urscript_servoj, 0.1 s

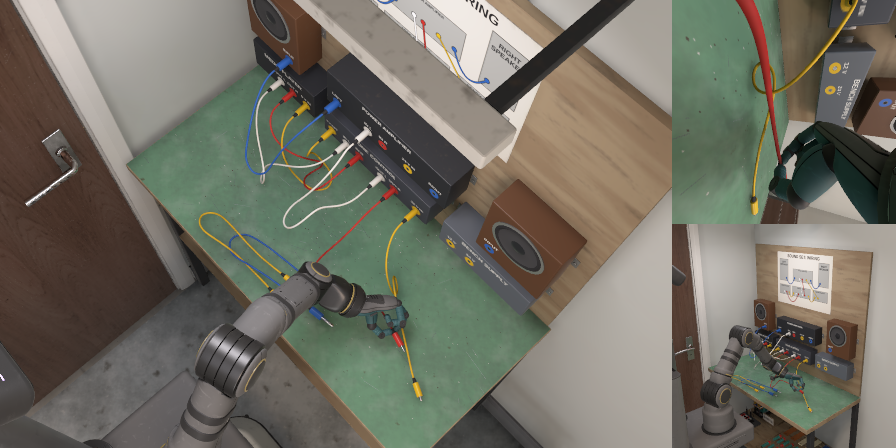R joints -15 34 3 107 98 -58 -100, 519 -35 54, -13 -69 -71, 95 -28 10, 0, tips 14 30 91, 16 46 92, 5 37 53. Torso joints 538. Base. Camera 158 -264 1593, 26 29 -92, 74 -67 0
servoj([-0.2569, 0.5985, 0.0455, 1.8625, 1.7147, -1.0134, -1.7458])
rq_move(255)
set_thumb([0.014, 0.030, 0.091])
set_index([0.016, 0.046, 0.092])
set_middle([0.005, 0.037, 0.053])
set_torso([0.538])
set_base([0.000, 0.000, 0.0000])

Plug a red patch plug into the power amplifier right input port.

servoj([-0.3123, 0.5595, 0.0408, 1.8893, 1.5828, -1.0110, -1.7117])
set_thumb([0.016, 0.039, 0.086])
set_index([0.018, 0.037, 0.087])
